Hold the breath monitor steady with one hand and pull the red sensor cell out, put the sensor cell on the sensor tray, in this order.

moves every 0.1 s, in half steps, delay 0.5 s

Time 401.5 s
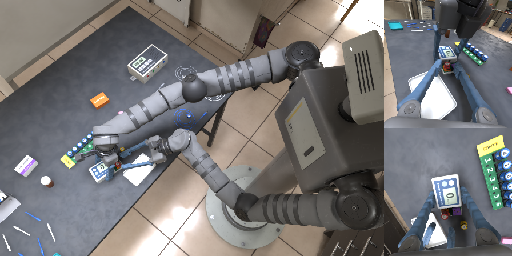C564 R435792341481597485439500579064e518718392 L453783347409536478477500597033e569761300

L473516493
L483512494
L489506496
hold
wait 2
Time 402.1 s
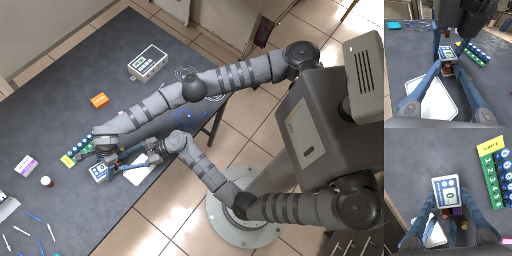C564 R435792341481597485439500579064e518718392 L448786346409536478476500597033e566759301

L500500500500500500467
hold
hold
hold
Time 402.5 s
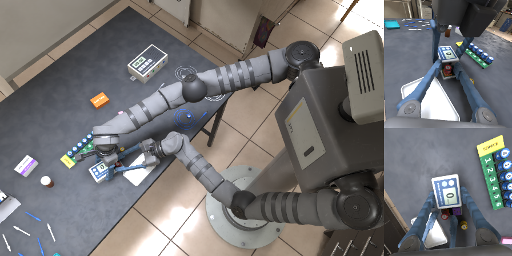C564 R435792341481597485439500579064e518718392 L447787345409536478477500597033e565758301

hold
hold
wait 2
R500506500
R500510500 L500498500
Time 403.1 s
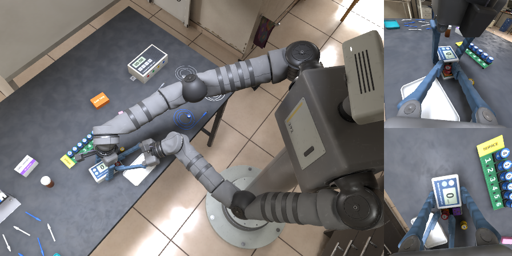C564 R435792341481597485439500579064e518718392 L447787345409536478477500597019e565758301

R500512500 L500496500
R500514500 L500492500
L500486500
L500482500
L500482500
L500486500
L498484499
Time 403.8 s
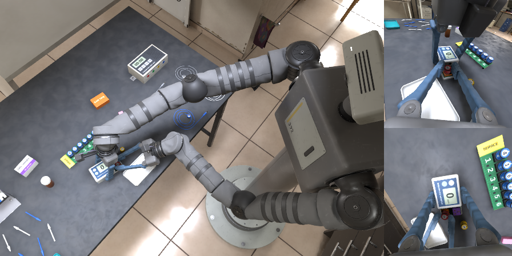C564 R435792341481597485439500579064e518718392 L447787345409536478477500597019e565758301

L498486499
L498490499
hold
hold
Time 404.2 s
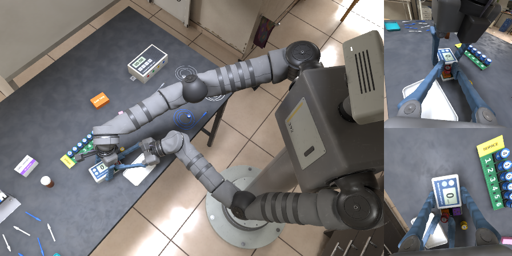C564 R435792341481597485439500579064e518718392 L447784345409536478477500597019e565758301

hold
R500510500 L525500496500506500500
R500506500 L552500490500512500500
R500504500 L575500485500516500500
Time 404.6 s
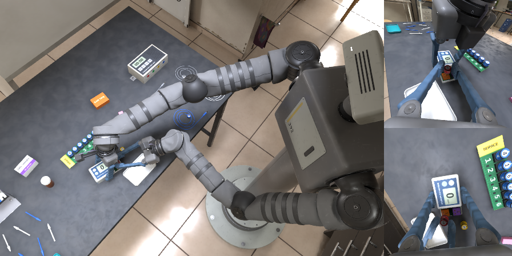C564 R435792341481597485439500579064e518718392 L447781345409536478477500597019e565757301

R500502500 L578500486500516500500
L573508489500514500500
L563520489500512500500
L544532494
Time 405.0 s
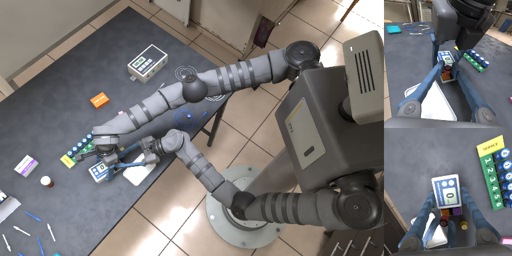C564 R435792341481597485439500579064e518718392 L449781345409536480479500598019e568761296

L527536494
L513532498
L507524498
L504516501
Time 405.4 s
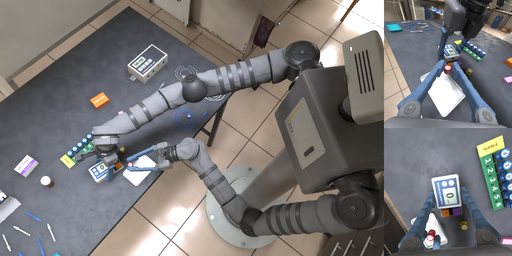C564 R435792341481597485439500579064e518718392 L463782343407536489488500599019e577768285

L502510501
L500506500
hold
hold
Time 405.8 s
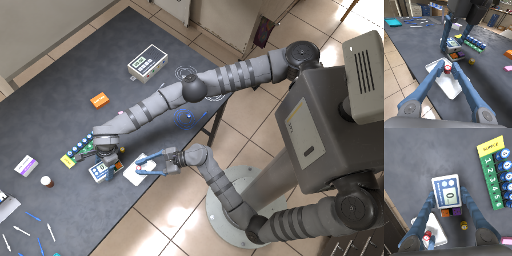C564 R435792341481597485439500579064e518718392 L468788342407536491490500600019e580770282

R500500500500500500526 L500502500500500500519
hold
hold
hold
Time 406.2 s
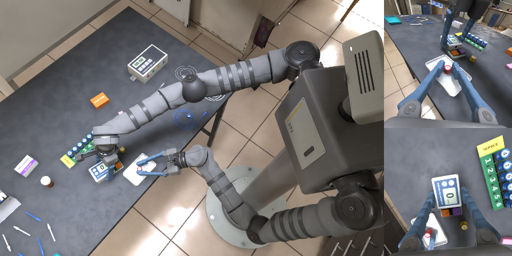C564 R435792341481597485439500579064e518718392 L468789342407536491490500600019e581771282

R500500500
hold
R502490501 L504490499
R503470503 L511476499
R504442506 L523460501
R506418506 L537444504
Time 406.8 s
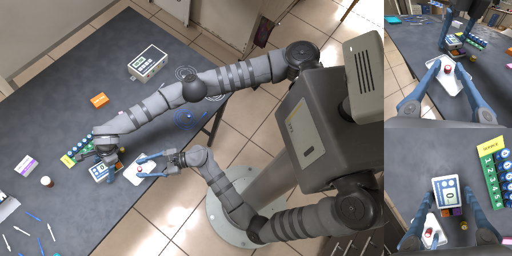C564 R435792341481597485439500579090e518718392 L468790342407536491490500600038e581771282

R510400508 L549434506
R512390508 L558428505
R512396508 L556432504
R510410508 L549440504
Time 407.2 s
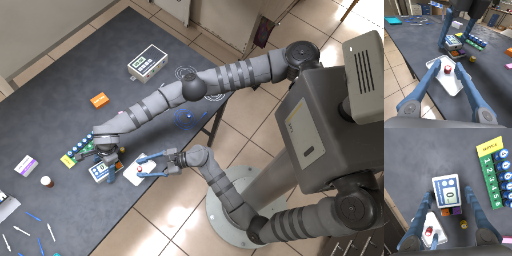C564 R435789341481597485439500579090e517716396 L469787342407536491491500600038e582771282

R509438505e496472511 L535460503
R505466504 L518478502
hold
hold
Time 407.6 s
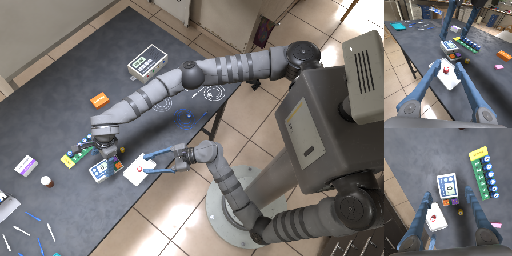C564 R437771342480597485439500579090e515708404 L479775343407536492491500600038e586774283

hold
hold
hold
hold
